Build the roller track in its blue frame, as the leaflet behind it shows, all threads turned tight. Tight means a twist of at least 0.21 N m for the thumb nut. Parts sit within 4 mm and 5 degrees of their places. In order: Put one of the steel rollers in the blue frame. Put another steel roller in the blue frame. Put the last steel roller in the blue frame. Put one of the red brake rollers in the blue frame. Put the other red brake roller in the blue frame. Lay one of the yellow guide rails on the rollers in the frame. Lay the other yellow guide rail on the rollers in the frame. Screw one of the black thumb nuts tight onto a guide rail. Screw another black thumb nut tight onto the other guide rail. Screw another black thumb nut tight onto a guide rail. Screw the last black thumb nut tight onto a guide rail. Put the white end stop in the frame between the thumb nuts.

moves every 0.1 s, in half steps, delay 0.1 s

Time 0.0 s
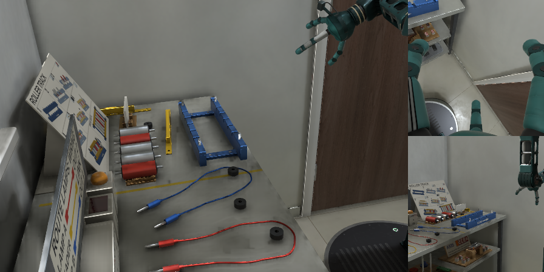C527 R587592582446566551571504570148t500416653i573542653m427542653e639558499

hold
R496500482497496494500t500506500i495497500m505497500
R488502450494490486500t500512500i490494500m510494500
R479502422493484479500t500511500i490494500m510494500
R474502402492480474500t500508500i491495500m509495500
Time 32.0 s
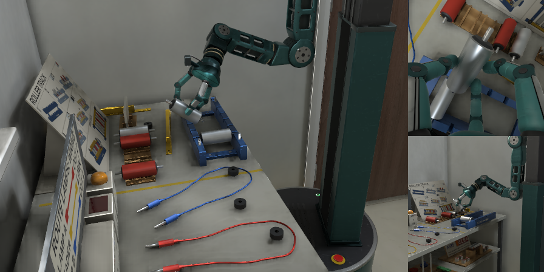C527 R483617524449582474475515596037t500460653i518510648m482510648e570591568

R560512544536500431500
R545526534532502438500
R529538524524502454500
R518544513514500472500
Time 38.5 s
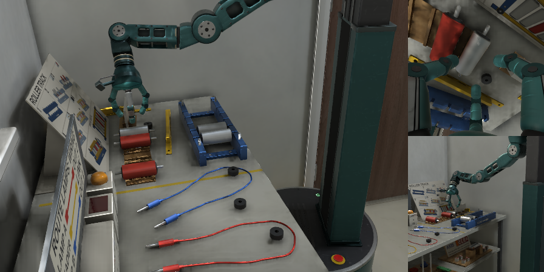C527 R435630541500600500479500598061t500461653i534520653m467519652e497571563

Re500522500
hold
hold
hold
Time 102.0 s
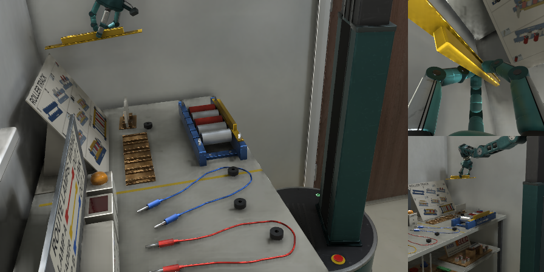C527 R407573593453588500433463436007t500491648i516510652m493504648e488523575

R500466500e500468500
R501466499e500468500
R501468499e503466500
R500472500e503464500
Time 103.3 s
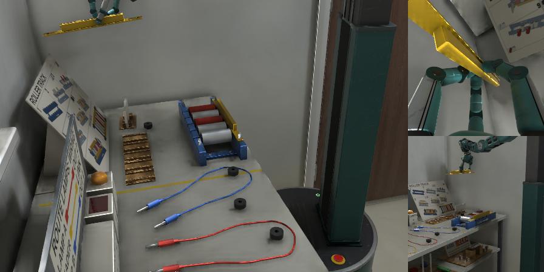C527 R412565593454589499434465433007t500491648i516510652m493504648e491518576

R569540505501480493500
R572544496501476490500
R572546488502472487500
R568548478502468487500
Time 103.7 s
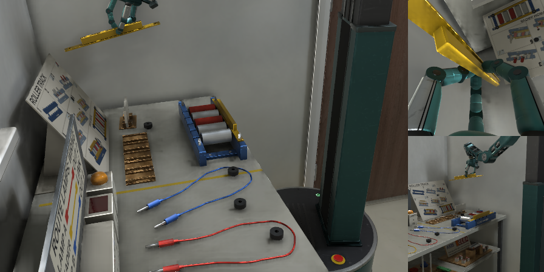C527 R425573593460591493443469424007t500491648i516510652m493504648e499533576

R565552469500464486500
R561552462500460486500
R560554458499458487500
R558554454496456487500
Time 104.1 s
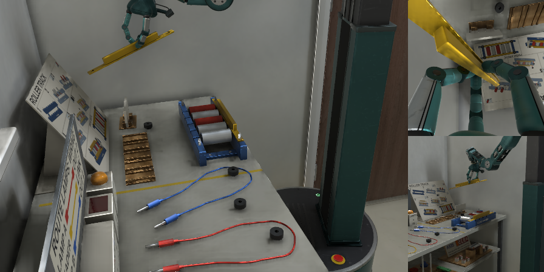C527 R439584586473595484464474410007t500491648i516510652m493504648e509545574

R558554451494454489500
R556552451493454490500
R556552448490454490500
R556552448487454493500
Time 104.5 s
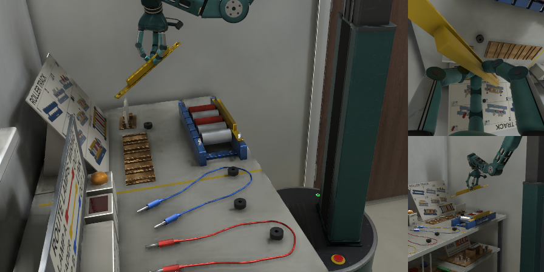C527 R454598573490595471497471404007t500491648i516510652m493504648e522556570

R556552448486452494500
R556548445483452494500
R554546441482452496500
R553540437479452498500
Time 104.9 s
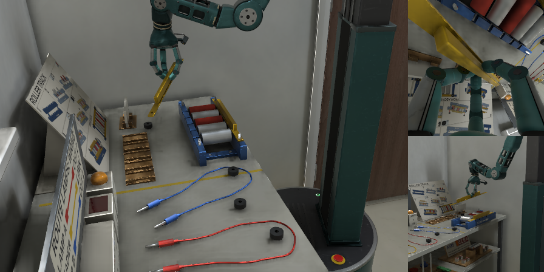C527 R466609561507591460530460413007t500491648i516510652m493504648e532562568

R550536437476454498500
R544534442477458500500
R536536451480466500500
R524540465486478500500
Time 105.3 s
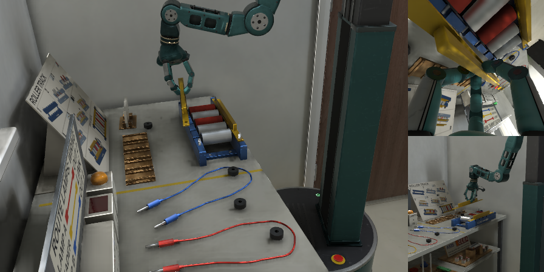C527 R476616548522584450554447434007t500491648i516510652m493504648e539564567

R514544480492488500500
R506544492496494501500
R501540499
R500524500
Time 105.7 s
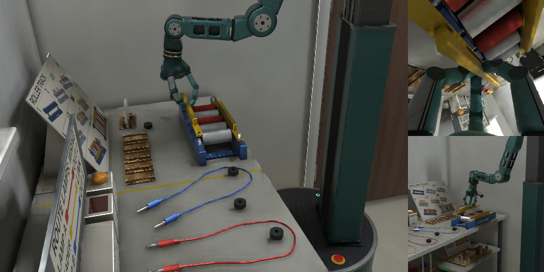C527 R478626545525582449558445440007t500491648i516510652m493504648e540565566

hold
hold
hold
R503502503499502501500
R501506504499502504500
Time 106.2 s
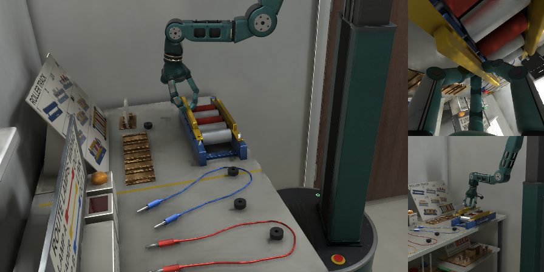C527 R478627545524582448558445440007t500491648i516510652m493504648e540565567

R501508504
R501510501
R500510500
R500510500
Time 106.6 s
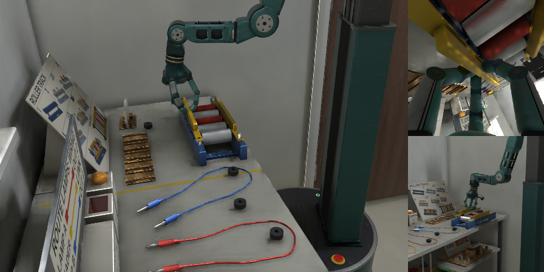C527 R478629546523582448558446439007t500491648i516510652m493504648e541565567

hold
hold
hold
R500504500
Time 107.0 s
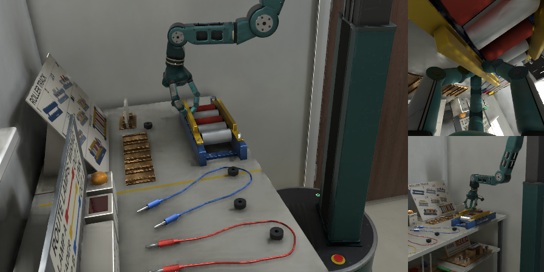C527 R478630546523582448558446439007t500491648i516510652m493504648e541565567

R500512500
R500514500
R500512500
hold
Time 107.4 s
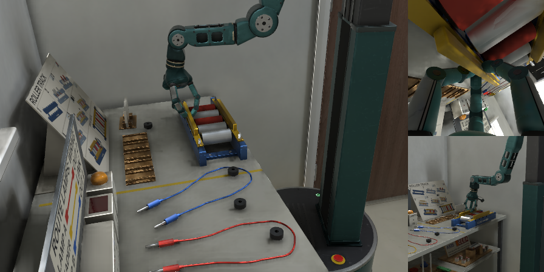C527 R479633546523582448558446439007t500491648i516510652m493504648e541565567

R500502500
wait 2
Rt500503498i483490490m508496495
Rt500496501i491495495m499500499
Rt500488504i501501499m490506503
Rt500485504i504503500m486508504
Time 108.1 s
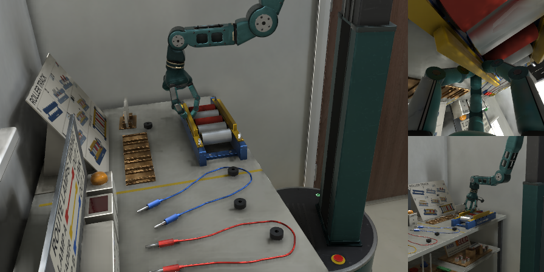C527 R478633546523582448558446439008t500490648i517510652m493504648e541565567

Rt500485504i505503500m486508504
Rt500484505i504502501m493504502
Rt500495502i501501501m498501501
Rt500501500
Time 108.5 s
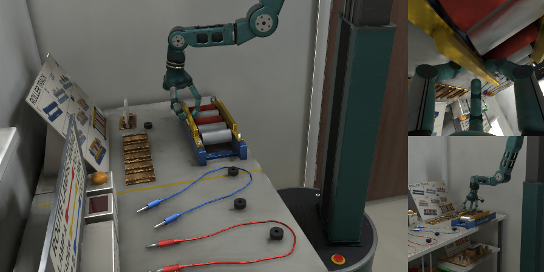C527 R478633546523582448558446439034t500474652i521512652m479512652e541565567

R500498500
R500496500
R497494500t500501500
R497494500
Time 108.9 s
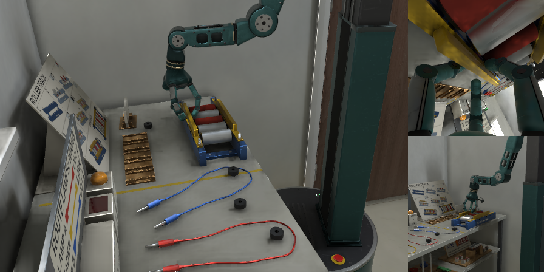C527 R478633546523582448558446439033t500475653i521512653m479512653e541565567

hold
R500498500
hold
hold
hold
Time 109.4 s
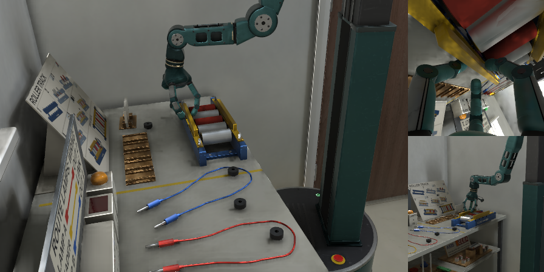C527 R478632546523582448558446439033t500475653i521512653m479512653e540565567

R500474500
R497448500503500506500t500498500i502501500m498501500
R489444503517500528500t500496500i504502500m496502500
R483456506531502551500
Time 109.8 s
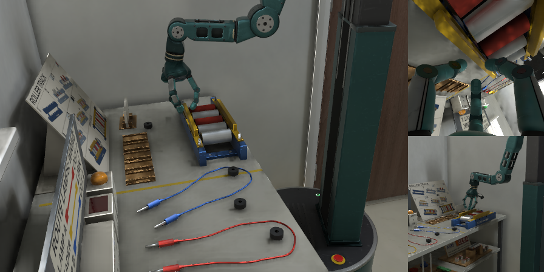C527 R477625546519584450560450438034t500474653i522513653m478513653e542566567

R477474508543504567500
R467490512547502574500
R449498517549494573500
R430500523546486558500
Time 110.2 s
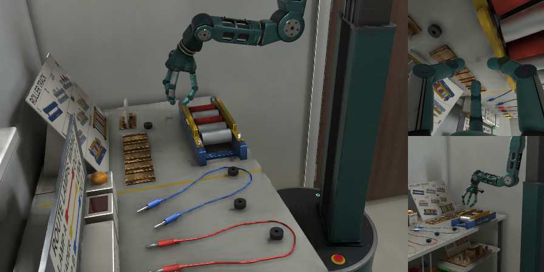C527 R470620549473594479571505430041t500471653i525514653m475514653e560570565

R412502528535476519500
R402502532527470479500
R412510530519474453500
R435522522512480444500
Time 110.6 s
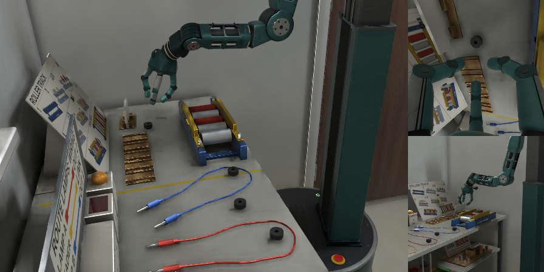C527 R451621556471596497582523448041t500471653i525514653m475514653e551568563

R463534514507488456500
R483544508503494475500
R496550504502496487500
R499544501
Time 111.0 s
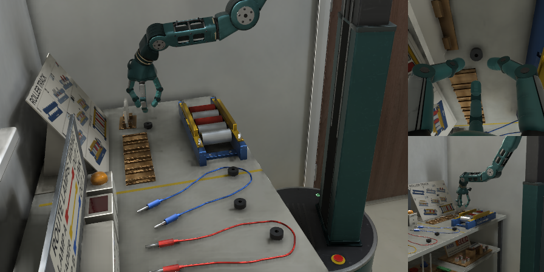C527 R444630559499600500590500456041t500471653i525514653m475514653e526558561

R500530500
hold
hold
hold
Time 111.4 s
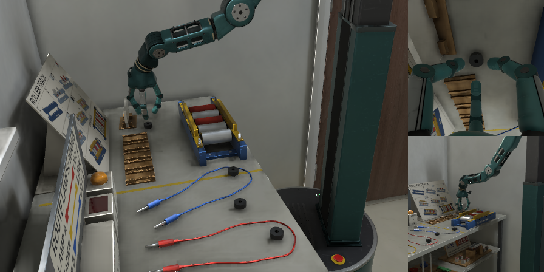C527 R444635559500600500590500456041t500471653i525514653m475514653e522555560

hold
R500506500
R500516500e499512499
R500518500e500520500
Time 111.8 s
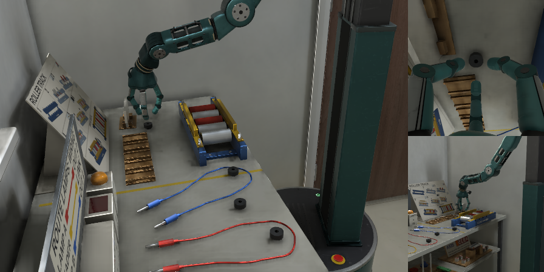C527 R444636559500600500590500456041t500471653i525514653m475514653e522555560

Re503514500
hold
hold
hold
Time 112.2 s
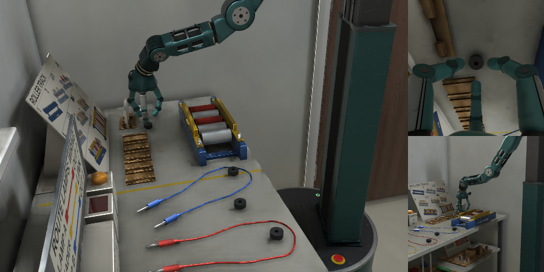C527 R444637559500600500590500456041t500471653i525514653m475514653e522558560

hold
R499510501
R500520500
R500524500
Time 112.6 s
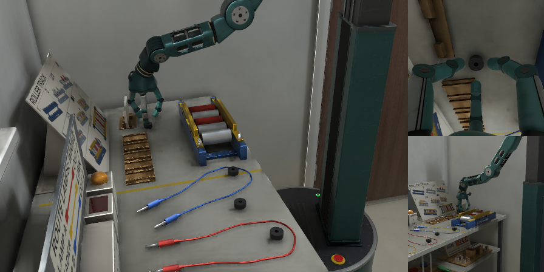C527 R444639559500600500590500456041t500471653i525514653m475514653e521557560

R499524499
R500524500500502500500
R500522500
R500514500500500500500
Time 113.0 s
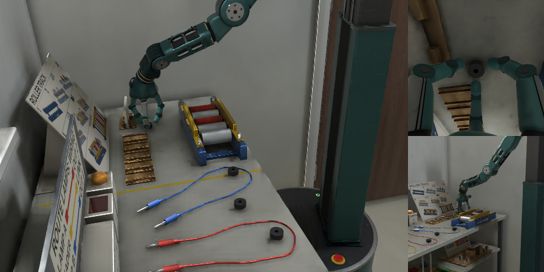C527 R444644559500600500590500456041t500471653i525514653m475514653e518555560

hold
hold
Rt500503500i497498500m503498500
Rt500505500i495497500m505497500
Rt500505500i495497500
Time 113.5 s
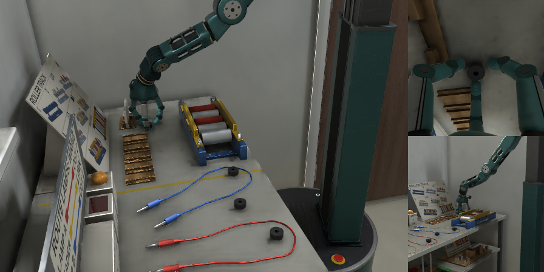C527 R444645559500600500590500456040t500472653i525514653m476514653e516553559

Rt500505500i495497500m505497500
Rt500504499i495497498m505497498
Rt500510496i487493494m512493494
Rt500511495i485492493m514492493
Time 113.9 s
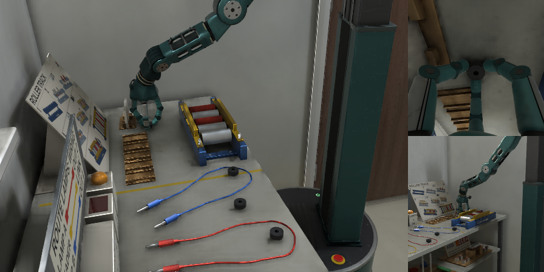C527 R444645559500600500590500456027t500478653i519511653m481511653e516553559

hold
Rt500511495i486492493m514492493
hold
Rt500510496
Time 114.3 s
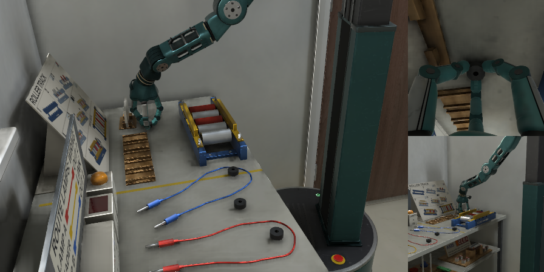C527 R444645559500600500590500456024t500480652i517510652m482510652e516553559

R500498500m513492494
R500488500e500492500
R500474500e500474500
R500464500e499462499
R501462499i487493494e499460499
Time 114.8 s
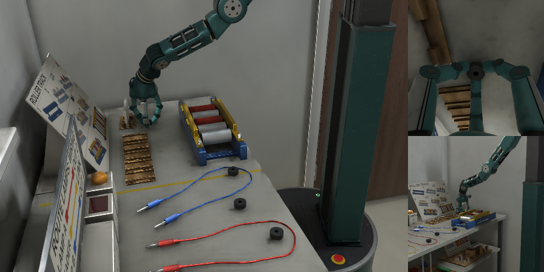C527 R444642559500600500590500456024t500480652i517510652m482510652e516549560

R501472499e500470500
hold
Rt500509496i488493494m512493494
hold
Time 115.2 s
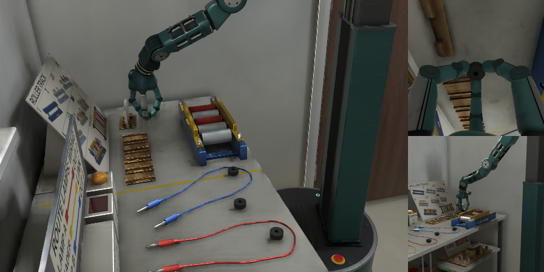C527 R445637559500600500590500456024t500480652i517510652m482510652e516545559

hold
hold
R508492506500500511500
R515486510500498523500
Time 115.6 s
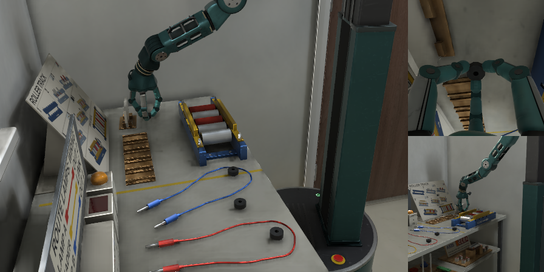C527 R444637559499600500590501456024t500480652i517510652m482510652e516545559

R531484514498498533500
R541480522500498545500
R551480529501498552500
R563472536502496542500
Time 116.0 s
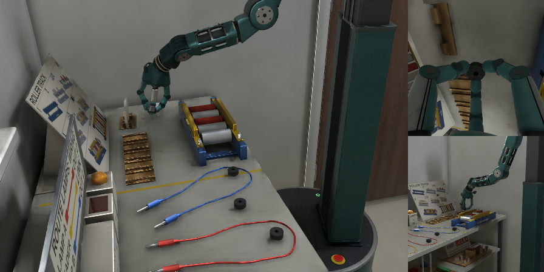C527 R450633563472596500587525457024t500480652i517510652m482510652e540559563

R575466542504494524500
R568466543504496499500
R553472537503498475500
R544476530502496462500
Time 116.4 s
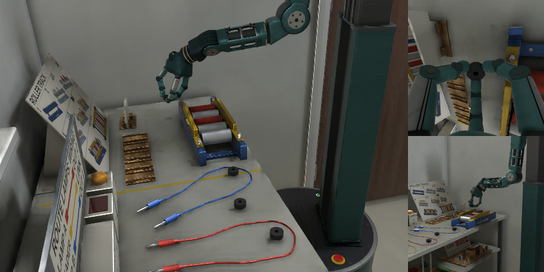C527 R464626571462593501585535460024t500480652i517510652m482510652e564564567

R538484524502496453500
R532494521499496448500
R521508516498496460500
R510524507500498480500
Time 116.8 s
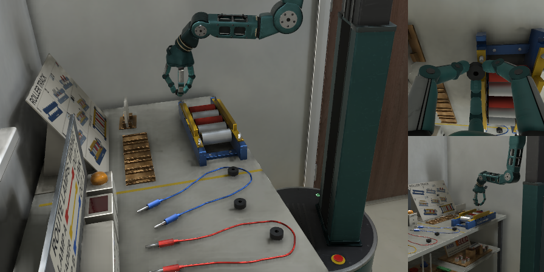C527 R473624577497600500593503464024t500480652i517510652m482510652e557563568

R504524501501500493500
hold
R500502500
hold
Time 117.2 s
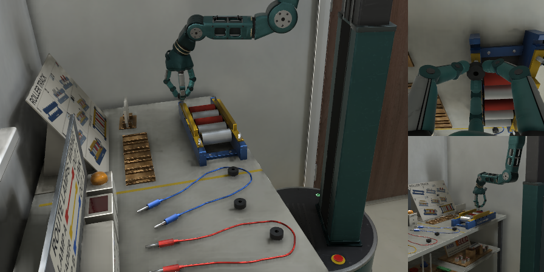C527 R474627577500600500593500464024t500480652i517510652m482510652e556563568

hold
R500502500
R501506501
R501510501
R500512500
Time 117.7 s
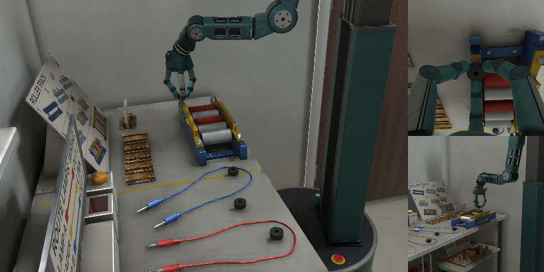C527 R474628577500600500593500464024t500480652i517510652m482510652e556563568

hold
hold
R500500500
hold
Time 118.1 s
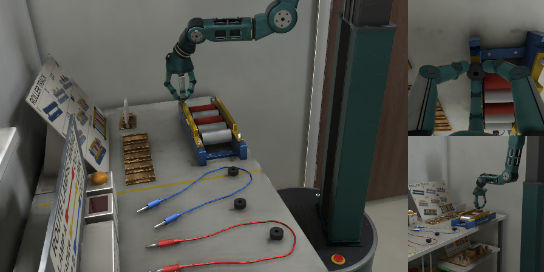C527 R474630577500600500593500464024t500480652i517510652m482510652e556563568

hold
R500502500
R500508500
R500510500
R500510500
